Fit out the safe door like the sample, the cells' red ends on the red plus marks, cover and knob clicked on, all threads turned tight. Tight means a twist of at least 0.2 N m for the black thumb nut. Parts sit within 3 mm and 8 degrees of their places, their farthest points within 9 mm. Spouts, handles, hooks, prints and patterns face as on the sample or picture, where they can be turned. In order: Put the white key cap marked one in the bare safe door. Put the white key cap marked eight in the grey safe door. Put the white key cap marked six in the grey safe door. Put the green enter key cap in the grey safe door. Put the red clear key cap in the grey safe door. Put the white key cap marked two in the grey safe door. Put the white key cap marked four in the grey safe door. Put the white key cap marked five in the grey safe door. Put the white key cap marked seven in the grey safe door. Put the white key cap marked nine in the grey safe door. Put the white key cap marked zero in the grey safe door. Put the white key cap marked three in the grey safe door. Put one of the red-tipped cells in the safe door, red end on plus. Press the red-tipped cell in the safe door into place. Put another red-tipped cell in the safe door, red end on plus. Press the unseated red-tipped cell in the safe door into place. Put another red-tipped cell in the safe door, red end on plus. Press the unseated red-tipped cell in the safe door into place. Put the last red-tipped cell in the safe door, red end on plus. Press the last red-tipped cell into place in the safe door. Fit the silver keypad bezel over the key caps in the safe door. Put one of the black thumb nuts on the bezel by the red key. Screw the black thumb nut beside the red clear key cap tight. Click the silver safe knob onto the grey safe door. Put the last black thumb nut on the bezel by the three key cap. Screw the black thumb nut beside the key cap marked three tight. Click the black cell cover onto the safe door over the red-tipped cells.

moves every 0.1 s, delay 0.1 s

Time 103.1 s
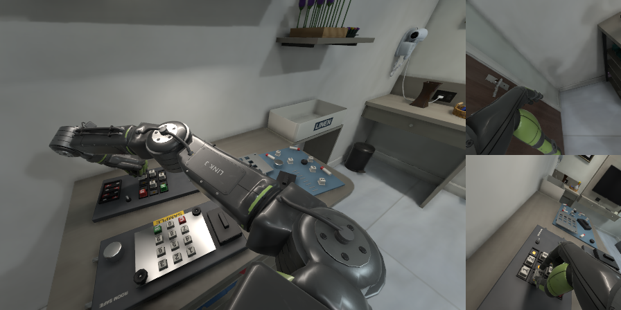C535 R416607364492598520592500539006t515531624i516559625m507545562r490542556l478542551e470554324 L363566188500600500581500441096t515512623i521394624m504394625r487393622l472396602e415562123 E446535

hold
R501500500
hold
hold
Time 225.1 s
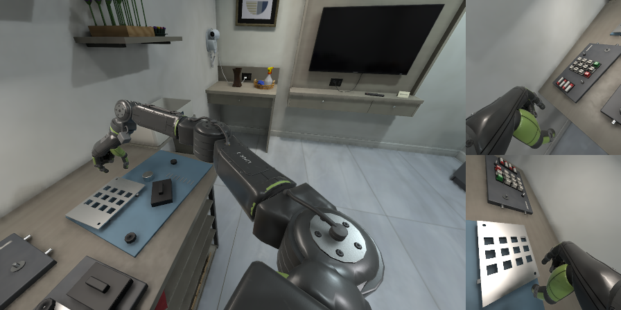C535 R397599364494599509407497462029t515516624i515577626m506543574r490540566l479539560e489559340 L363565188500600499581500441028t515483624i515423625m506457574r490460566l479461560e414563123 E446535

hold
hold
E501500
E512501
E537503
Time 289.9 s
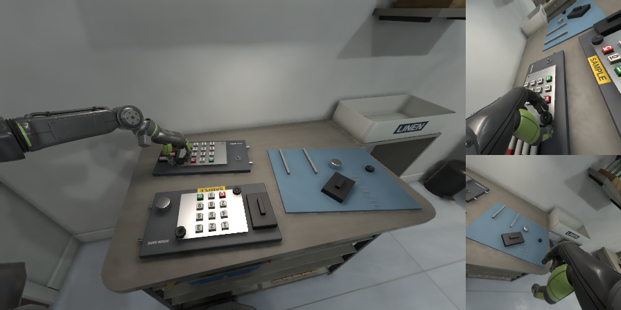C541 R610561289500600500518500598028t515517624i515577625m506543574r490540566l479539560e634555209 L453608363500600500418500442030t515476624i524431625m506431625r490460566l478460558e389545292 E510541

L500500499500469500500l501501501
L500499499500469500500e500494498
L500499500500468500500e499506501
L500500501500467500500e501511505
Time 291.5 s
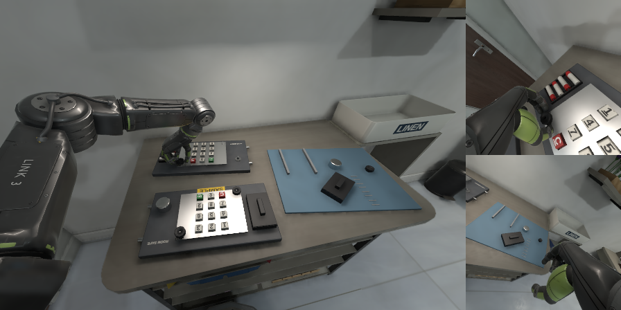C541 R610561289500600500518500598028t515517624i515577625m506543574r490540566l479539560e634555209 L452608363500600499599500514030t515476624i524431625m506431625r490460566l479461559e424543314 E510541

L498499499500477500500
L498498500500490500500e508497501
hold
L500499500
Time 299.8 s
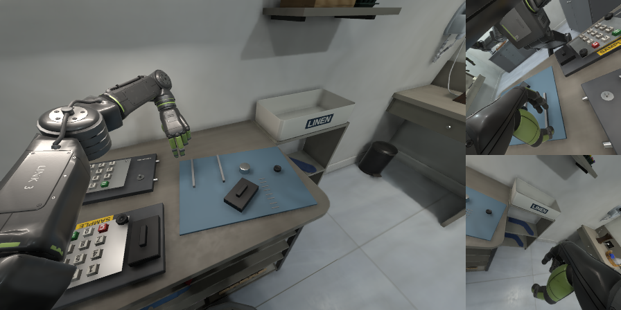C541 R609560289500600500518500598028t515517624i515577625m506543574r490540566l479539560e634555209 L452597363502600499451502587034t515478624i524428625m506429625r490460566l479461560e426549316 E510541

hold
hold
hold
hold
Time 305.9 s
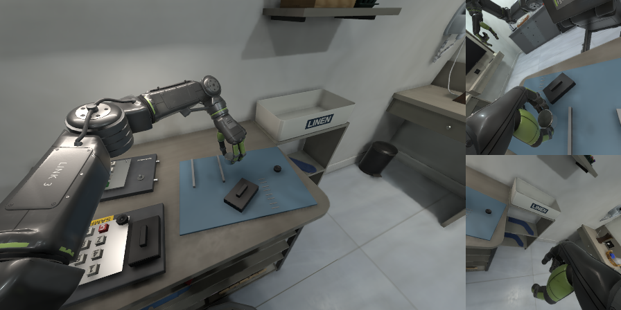C541 R609561289500600500518500598028t515517624i515577625m506543574r490540566l479539560e633555209 L495597355500600500426500567032t515478624i524432626m506431625r490460558l479460552e437549318 E510541

L430497490499488500500r500499499l500499499e435496475
L429499491499488499500e441500472
L429500491500488500500e447502470
L428499491500488500500r499498499e451504466
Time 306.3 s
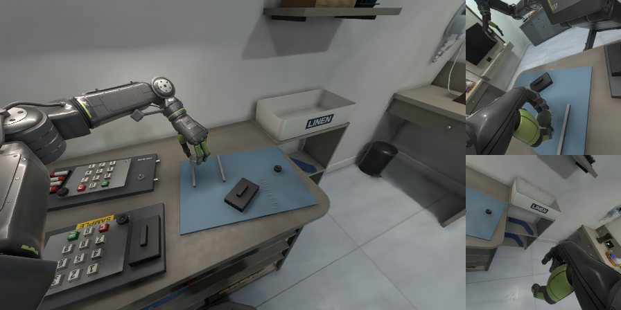C541 R610561289500600500518500598028t515517624i515577625m506543574r490540566l479539560e634555209 L466596352501600500415501552032t515478624i524432626m506431625r490459556l478459551e409546308 E510541

L429499490499488500500e457504464
L431499491499488500500
L436500492500489500500
L447503493500491501500
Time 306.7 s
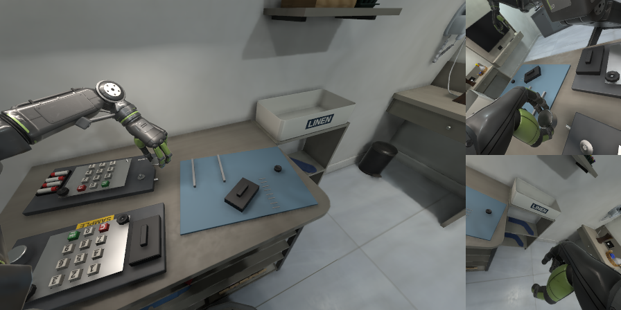C541 R610561289500600500518500598028t515517624i515577625m506543574r490540566l479539560e634555209 L436596348501600500407501536032t515478624i524432626m506431625r490457556l478459551e390548294 E510541

L461508495500494501500
L477514497500497501500
L489517499500498500500
L497513500
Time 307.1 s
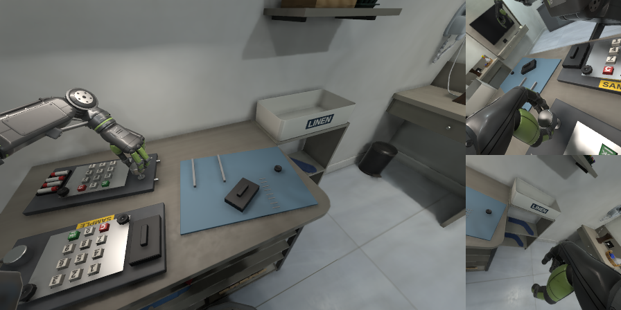C541 R610561289500600500518500598028t515517624i515577625m506543574r490540566l479539560e634555209 L421601347501600500404501528032t515478624i524432626m506431625r490457556l478459551e383552286 E510541

L499507500
L500502499500500501500
hold
hold
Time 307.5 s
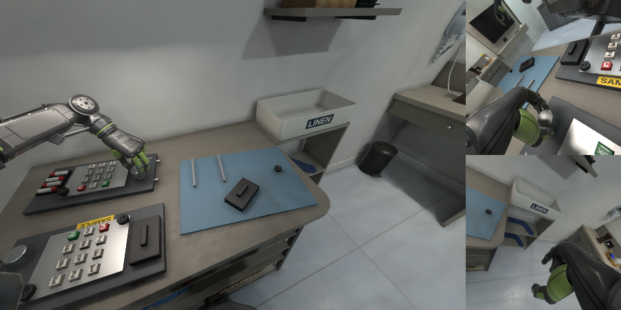C541 R610561289500600500518500598028t515517624i515577625m506543574r490540566l479539560e634555209 L421604346501600500404501528032t515478624i524432626m506431625r490457556l478459551e383553285 E510541

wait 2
L501499500
L502499500
Le501496501
Li498511497m501506498
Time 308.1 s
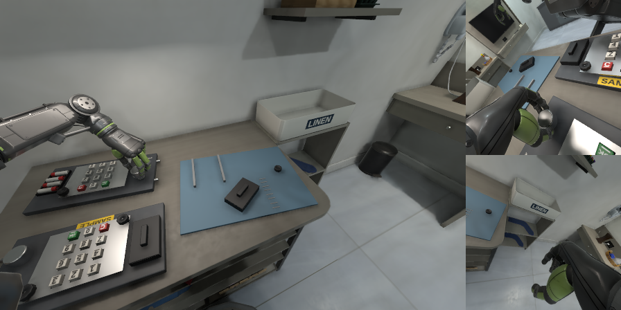C541 R610561289500600500518500598028t515517624i515577625m506543574r490540566l479539560e634555209 L421604347500600500404500528032t515478624i524432626m506431625r490457556l478459551e383553285 E510541

hold
hold
L501501500
L501503500
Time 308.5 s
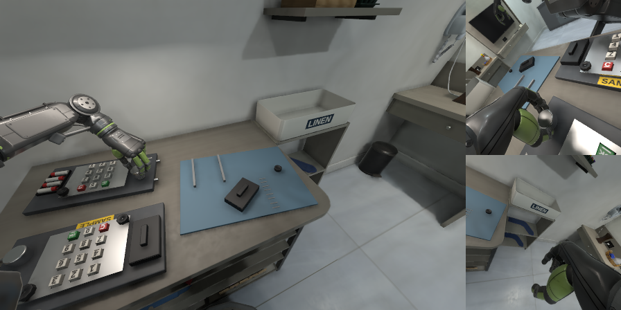C541 R610561289500600500518500598028t515517624i515577625m506543574r490540566l479539560e634555209 L421604347500600500404500528032t515478624i523432626m507431625r490457556l478459551e383552285 E510541

L501507499
L500509499
L500506500
L500501500
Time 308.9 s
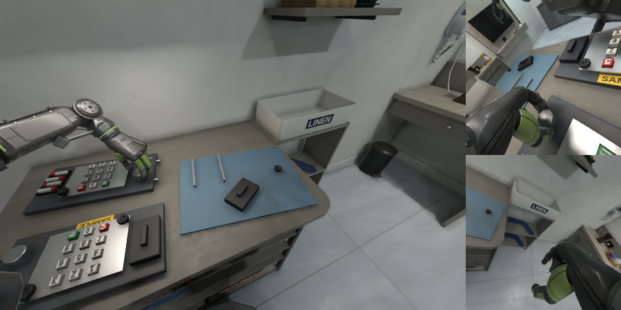C541 R610561289500600500518500598028t515517624i515577625m506543574r490540566l479539560e634555209 L422608347500600500404500528032t515478624i523432626m507431625r490457556l478459551e383553286 E510541

hold
hold
L500503500t504474492i498516495m499510496
L500507500t505466488i498519493m499514494
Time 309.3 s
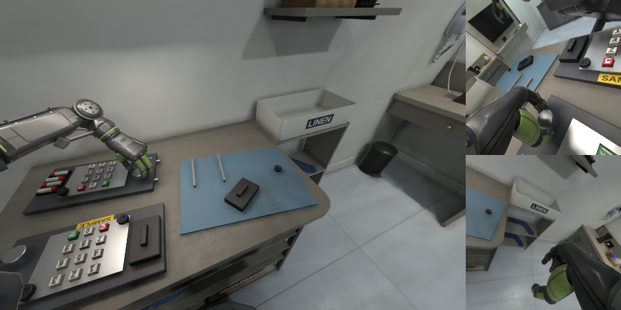C541 R610561289500600500518500598028t515517624i515577625m506543574r490540566l479539560e634555209 L422608347501600500404500528032t515478624i523432625m507431625r490457556l478459551e383553286 E510541

L500510500t505465488i498520493m499514495
L499513500
L499515500t503465488i497517495m499514495
L499517500
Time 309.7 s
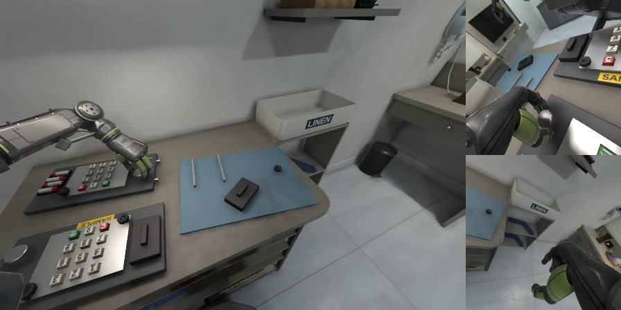C541 R610561289500600500518500598028t515517624i515577625m506543574r490540566l479539560e634555210 L422609348501600501404501528031t515479624i524433625m506433624r490457556l478459551e383554287 E510541

hold
hold
L499511501
L499507501
L499502501
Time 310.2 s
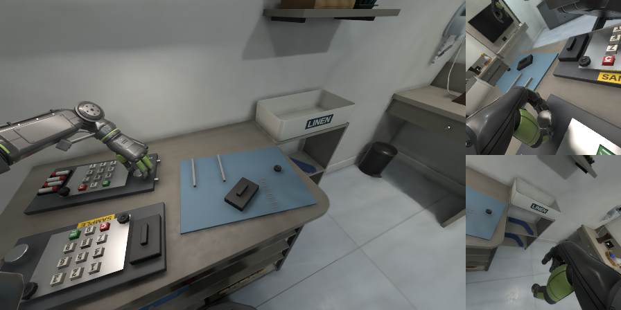C541 R610561290500600500518500598028t515517624i515577625m506543574r490540566l479539560e634555210 L422609348501600501404500528031t514479624i523434625m505433624r490457556l478459551e383554287 E510541

L499499501
L500498501
L500497501
Lm500515494
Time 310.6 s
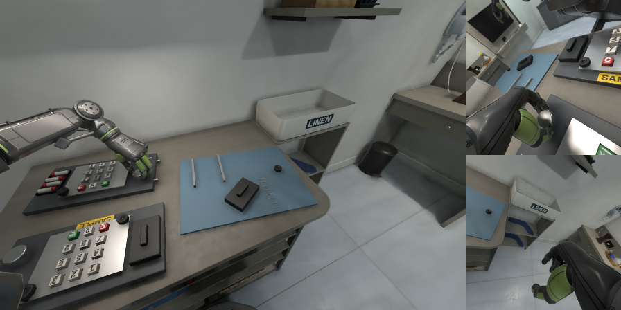C541 R610561289500600500518500598028t515517624i515577625m506543574r490540566l479539560e634555209 L422608347500600500404501528031t514478624i523433625m505432625r490457556l478459551e383554286 E510541

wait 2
Lt502482496i499510498m500508497
Lt499500500i500501500m499500500
Lt500502500i500498500m500498500
L500498500t500504500i500496500m500496500
Lt500507500i500491500m500491500r500501502l500501502
Lt500505500m500493500r501503503l501503503
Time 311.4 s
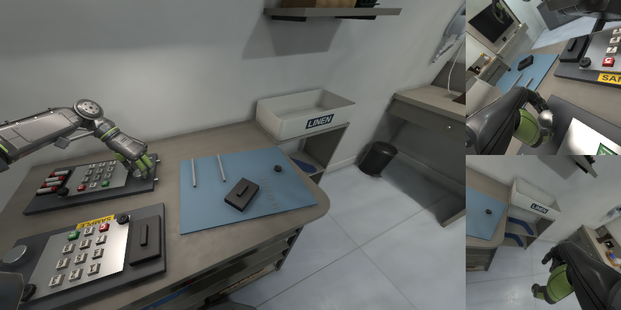C541 R610561289500600500518500598028t515517624i515577625m506543574r490540566l479539560e634555209 L422608347501600500404501528036t515481624i524430626m506429625r490457556l478459551e383554286 E510541

Lt500502500r500501505l501502505
Lm501499500r500501503
L500498499t501499500r500500502l500500502
L500496499r500500502l500500502
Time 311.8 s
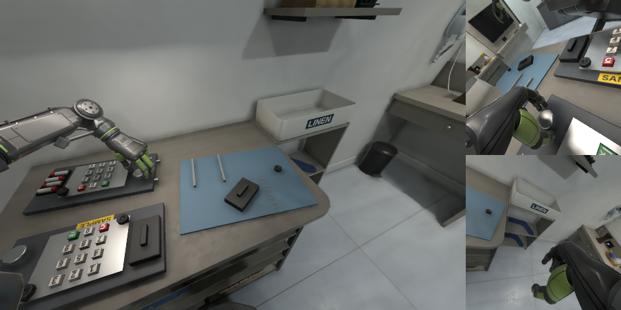C541 R610561289500600500518500598028t515517624i515577625m506543574r490540566l479539560e634555209 L422608347501600500404501528048t514485624i524422626m506423625r490459561l479461556e383554286 E510541

L500491500t500499500r500500502
L501486500r500500502
L506484500500499500500r500500502l501500502
L513487501500497500500r500500502
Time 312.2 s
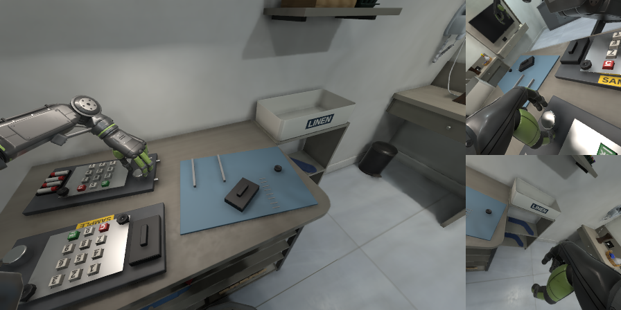C541 R610561289500600500518500598028t515517624i515577625m506543574r490540566l479539560e634555209 L422604347501600500404500528047t515484624i524422626m506423625r490459563l478461558e383553286 E510541

L526491502500493500500r500500502e502493502
L542496504500489500500l500500501e504492504
L557498505500485500500
L568499506500481500500
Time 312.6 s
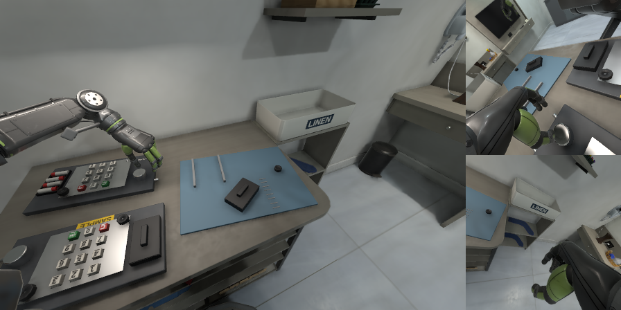C541 R610561289500600500518500598028t515517624i515577625m506543574r490540566l479539560e634555209 L433601348500600500402500518047t515484624i524422626m506423625r490459565l479461559e384550287 E510541

L574499506501480499500
L576499506501480499500e522489523
L576499506500479499500e529482526
L576498507500479499500e536479528
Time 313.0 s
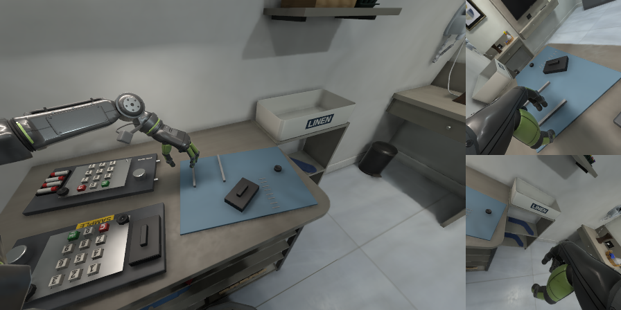C541 R610561289500600500518500598028t515517624i515577625m506543574r490540566l479539560e634555209 L463601350500600500401500490047t515484624i524422626m506422625r490459566l479461560e391547295 E510541

L575499507501479499500e545476529
L576499506501480500500e555471528
L576499506501480500500e565469525
L576498507501479499500e572470519
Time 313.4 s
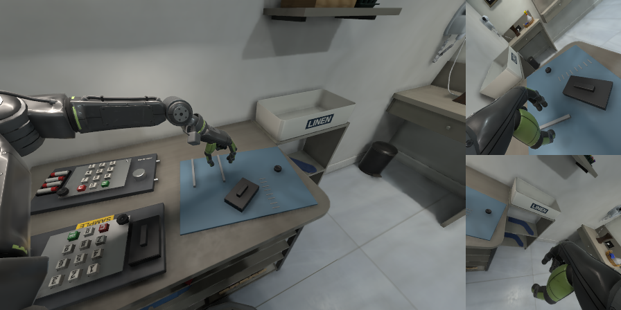C541 R610561289500600500518500598028t515517624i515577625m506543574r490540566l479539560e634555209 L495601353499600499408499460047t515484624i524422626m507422625r490459566l479461560e410537307 E510541

L574498507501479499500e578475513
L571499507501480500500e579483507
L562501506501483500500e567500505
L549506504501487499500e549516506
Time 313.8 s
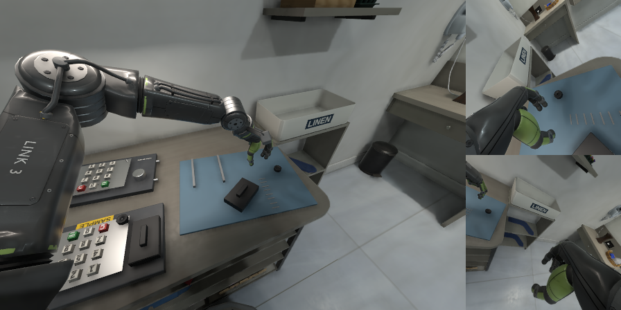C541 R610561289500600500518500598028t515517624i515577625m506543574r490540566l479539560e634555209 L527601356499600499424499435047t515484624i524422626m507422625r490459566l479461560e442527313 E510541

L532512503500490499500e531522506
L517516502e517523506
L507515500501498500500e508519505
L501510499501499500500
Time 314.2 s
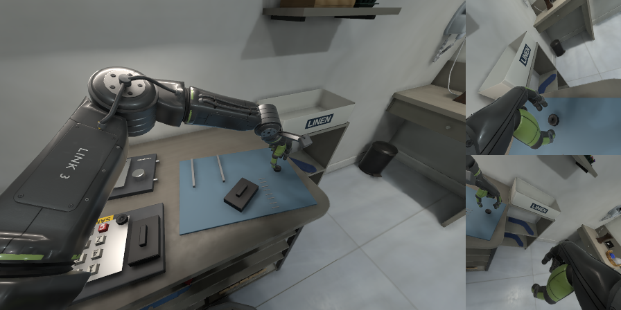C541 R609561289500600500518500598028t515517624i515577625m506543574r490540566l479539560e633555209 L542606357500600499434499425047t515484624i524422626m507422625r490459566l479461560e456535315 E510541

L499504500
hold
hold
L499499499
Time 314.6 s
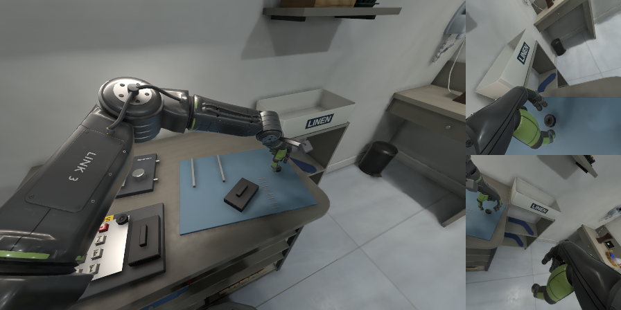C541 R609561289500600500518500598028t515517624i515577625m506543574r490540566l479539560e633555209 L543609357500600500435500424047t515484624i524422626m507422625r490459566l479461560e457538316 E510541

hold
L499501499t500495500i500506500m500505500
L499504500
L499508500t500495500i500505500m500505500
L499510499t500494499i500503499l500500499
L499507499t501482496i499509498m500508498r500500498l500499498
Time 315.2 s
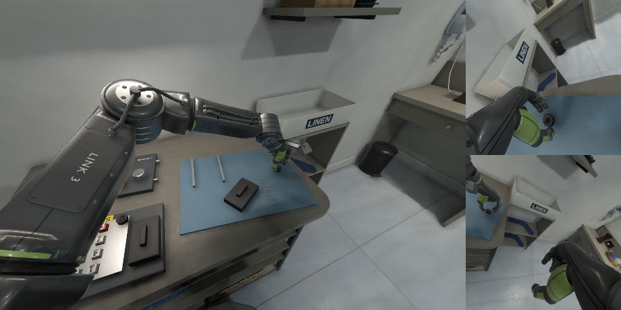C541 R609561289500600500518500598028t515517624i515577625m506543574r490540566l479539560e633555209 L543611358500600500435499424037t515480625i524428626m506427625r490459566l479461560e457539316 E510541

Lt500494499i500504499m500503499r500501500l500500499
Lt500505501i500498501m500498501l500500501
L499499499t500509502i500495501
Lr500500501
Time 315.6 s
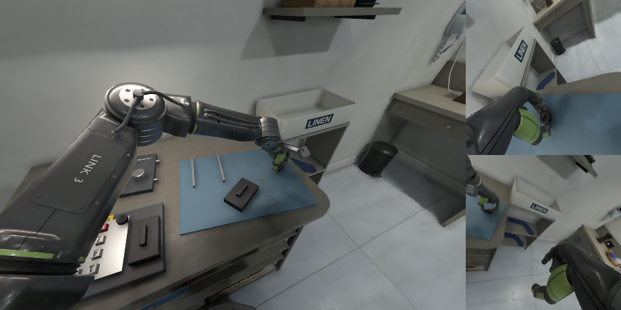C541 R609561289500600500518500598028t515517624i515577625m506543574r490540566l479539560e633555209 L543613357500600500435500424026t515472623i524432625m507431625r490460565l478461559e457540317 E510541

Lt500502500i500499500
hold
L498499499
hold
hold
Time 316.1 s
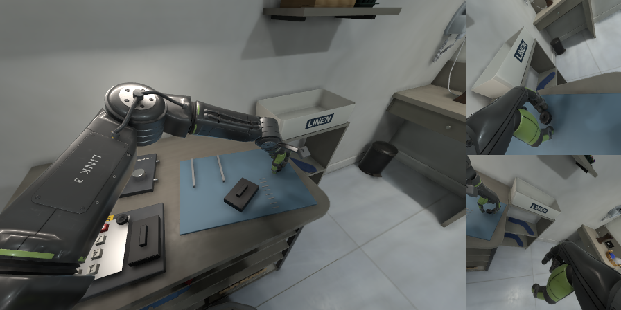C541 R609561289500600500518500598028t515517624i515577625m506543574r490540566l479539560e633555209 L543613357500600500435500424034t515478624i523428625m507429626r490460566l478461560e457540317 E510541

hold
Lt500495500i500505500m500506500
hold
Li500505500m500506499
Lt500496500i500505500m500506499
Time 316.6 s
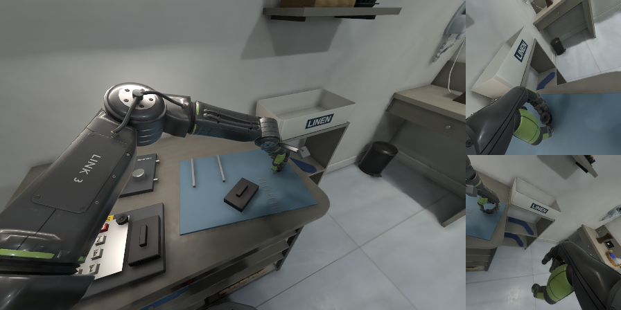C541 R609561289500600500518500598028t515517624i515577625m506543574r490540566l479539560e633555209 L543613357500600500435500424025t515474624i523433625m507434626r490460566l478461560e457540317 E510541

Li500505500m500506500
Lt500501500i500505500m500499500
Lt500495499i500502499m500502499
Lt501488497i499504498m499505497r500500498l501500498
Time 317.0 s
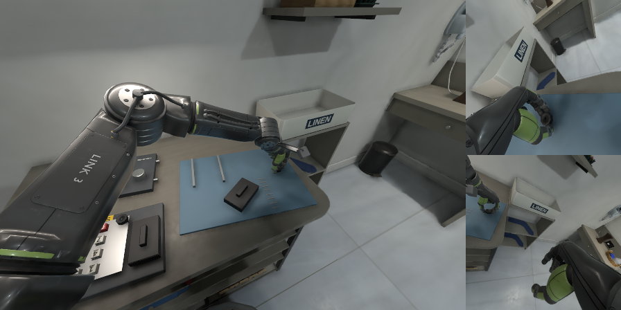C541 R609561289500600500518500598028t515517624i515577625m506543574r490540566l479539560e633555209 L543613357500600500435500424023t515475625i524437626m507436626r490460566l478461560e457540317 E510541

Lt501486496r500500497
Lt501488497i499505499r500500497l501500497
L498497499t501488497i499506498m500506498r500500497
L498493499r500500497l501500497
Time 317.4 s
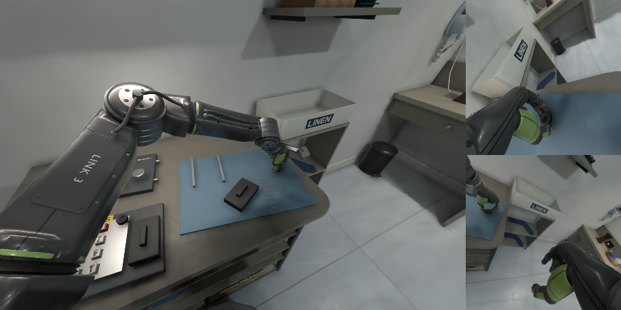C541 R609561289500600500518500598028t515517624i515577625m506543574r490540566l479539560e633555209 L543613357500600500435500424021t515472624i523436625m506436625r490460563l479461557e457540317 E510541

L498486500r500500497
L496477500500498500500
L486471500500493500500r500500497l500500498e491479495
L473470500500487500500e484473493
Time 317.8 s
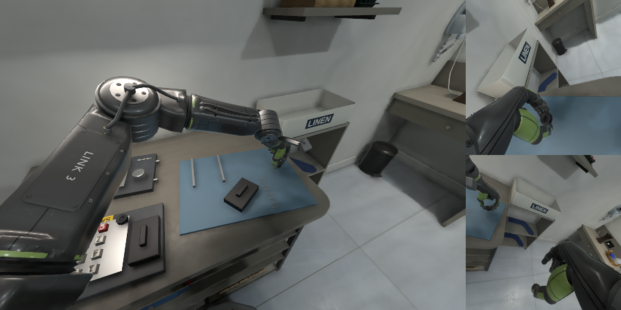C541 R609561289500600500518500598028t515517624i515577625m506543574r490540566l479539560e633555209 L541606357500600500437499422020t515472624i523436625m506436625r491460560l480461555e456537316 E510541

L458476501500480500500e472480494
L443485502500472500500r499499499l500499499e464487495
L433492504500466500500t501486496i499507498m500507497l500499499e463488493
L428496504499463500500t501484496i499508498m500508497r500499499l500499499e466487491
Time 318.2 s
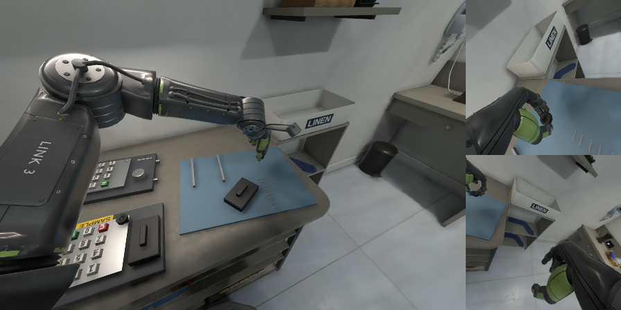C541 R609561289500600500518500598028t515517624i515577625m506543574r490540566l479539560e633555209 L522598358500600500467500406020t515472624i523436625m506436625r490460558l479460553e444529314 E510541

L427498503499462500500t501483495r500499499l500499499e468489490
L426499503500462501500r500499499e470492490
L425500504500462501500r500498499l500499499e471495490
L425500504499462501500e470502492
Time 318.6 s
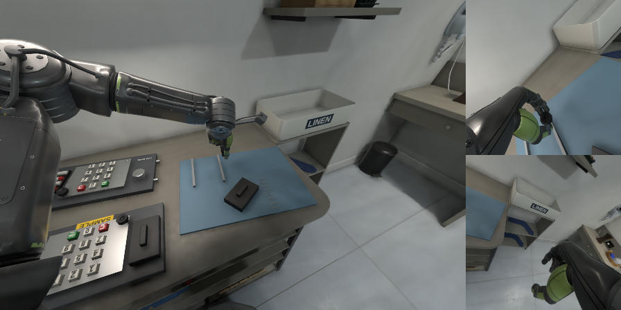C541 R610561289500600500518500598028t515517624i515577625m506543574r490540566l479539560e634555209 L491597360501600500522500402020t515472624i524437625m506436625r490459557l478459552e429524310 E510541

L425500503499462501500e468510493
L425501503499462501500e467516493
L425501504499462501500e469518493
L425500504499462501500
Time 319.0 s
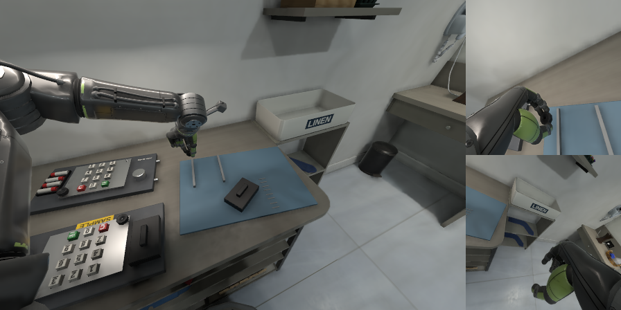C541 R610561289500600500518500598028t515517624i515577625m506543574r490540566l479539560e634555209 L460597362501600500570499429020t515471624i524437625m506436625r490458556l478458551e415527306 E510541

L424500503500462501500
L425500503500462501500
L427500503500463501500e486507493
L429500504500464501500e490507495
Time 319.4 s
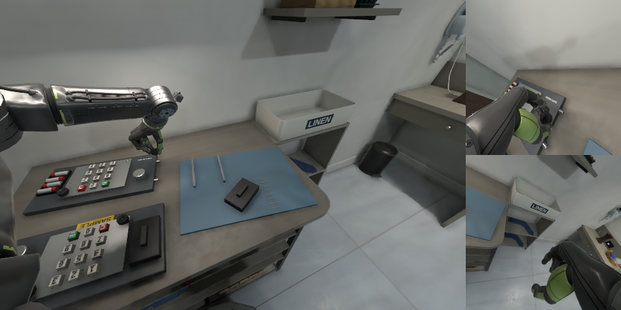C541 R610561289500600500518500598028t515517624i515577625m506543574r490540566l479539560e634556209 L428598364501600500597499477020t515471624i524437625m506436625r490458556l478458551e404533302 E510541

L438500503500468500500e493508498
L451504501500475500500e496508500
L467509501500484501500
L483514501500491501500t501489497i499506498m500506498
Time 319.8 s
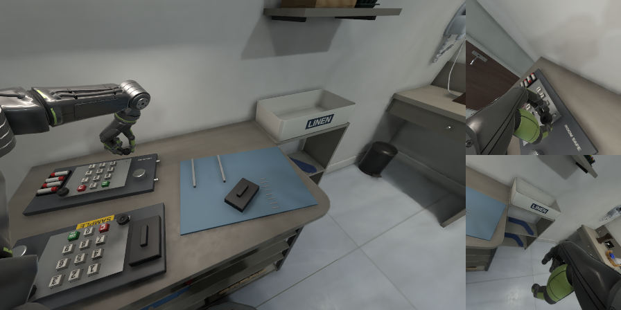C541 R610561289500600500518500598028t515517624i515577625m506543574r490540566l479539560e634555209 L404599365501600500598499520020t515471624i524437625m506436625r490458556l478458551e401536300 E510541

L494513500
L498508500
L500504499
L500501499
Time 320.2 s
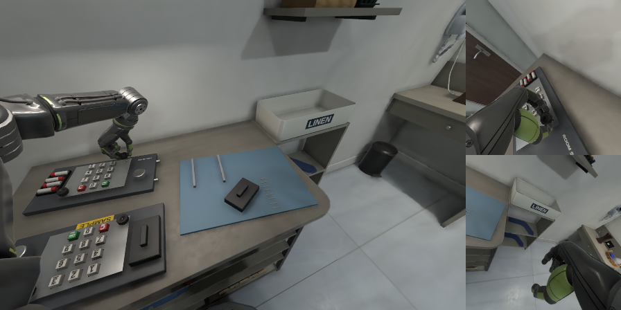C541 R610561289500600500518500598028t515517624i515577625m506543574r490540566l479539560e634555209 L401604365500600500597500525020t515472624i524437625m507436625r490458556l478458551e401539301 E510541

hold
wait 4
L501499500
hold
L500499499
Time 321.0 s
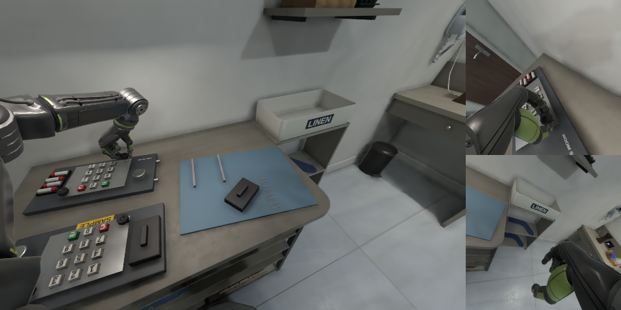C541 R610561289500600500518500598028t515517624i515577625m506543574r490540566l479539560e634555209 L401604365500600500597500525020t515472624i524437625m507436625r490458556l478458551e401540302 E510541

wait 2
L500499499
hold
L500501499
L500503499
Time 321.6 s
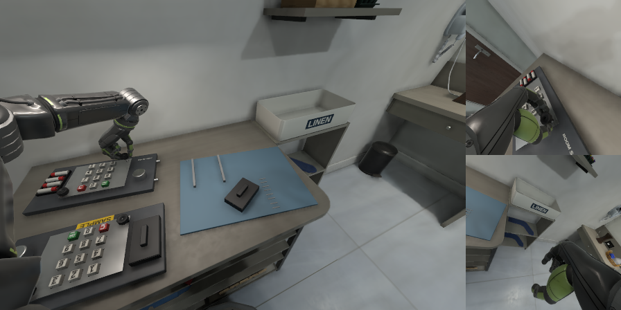C541 R610561289500600500518500598028t515517624i515577625m506543574r490540566l479539560e634555209 L401604365500600500597500525020t515472624i524437625m507436625r490458556l478458551e401540302 E510541

L500507499
L500509499
L500506499
hold
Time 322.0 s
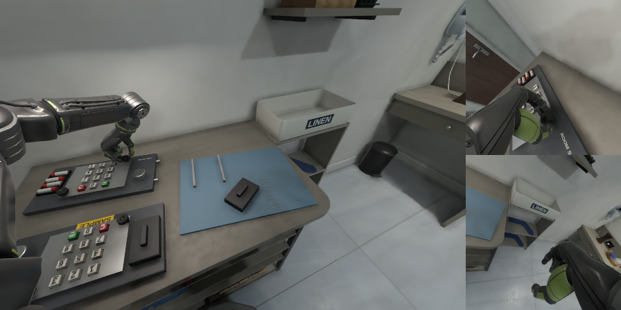C541 R610561289500600500518500598028t515517624i515577625m506543574r490540566l479539560e634555209 L402608365500600500597500525020t515472624i523437625m507436625r490458556l478458551e401541302 E510541

Lt501487497m499507498
L499500499t501488497i499505499m499506498
L499500499500502500500t502485496i499507498m499508497
L500499499500513500500t503475492i498512497m499512495l500500501
L500499499500527500500t504466486i498516494m499516492e479503483
L500499499500542500500t502470488m500514493r499499500l501500500e466511471
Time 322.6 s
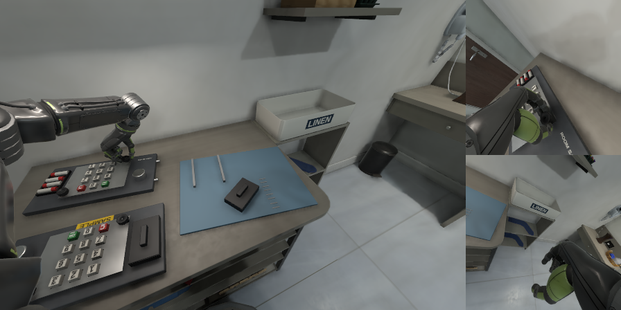C541 R610561289500600500518500598028t515517624i515577625m506543574r490540566l479539560e634555209 L401607365500600500599500517020t516472624i523437625m506437625r490458556l478458551e399541301 E510541

L499499499501553500500t501471489
L500499499501558499500t501471488m500513494l500500499
L501499500500558499500i497515495
L501499500500556500500t501474490i497515495m500512495
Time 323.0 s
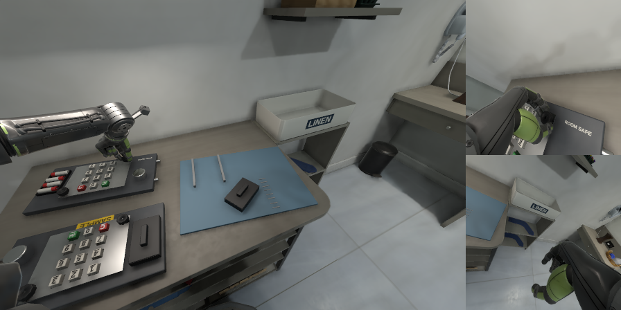C541 R610561289500600500518500598028t515517624i515577625m506543574r490540566l479539560e634555209 L401607365501600500585500447018t517471624i524437625m506438624r490457556l478458551e384546286 E510541

L500499499501553500500t500476491i498514495m501511495
L500498499501548500500t500477492m500511496
L501499499500543500500t499479493i498513496m500511496
L501499500500540500500t499480493m500510496
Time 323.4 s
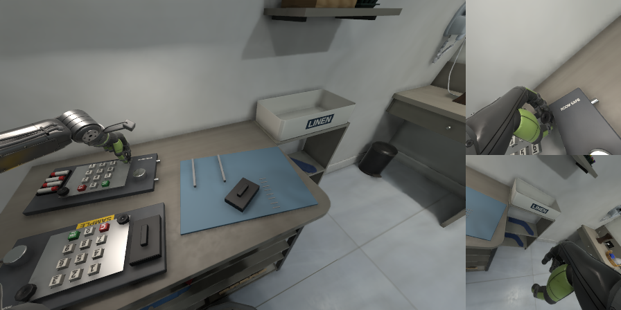C541 R610561289500600500518500598028t515517624i515577625m506543574r490540566l479539560e634555209 L402607365500600500523500403019t517470624i524436625m506437625r490457556l478458551e375553272 E510541

L501499500500539499500i498512496
L501499499500538499500t500481494
L501498499500538500500t501480493
L500498499500540501500t501479493i498512496m499512495
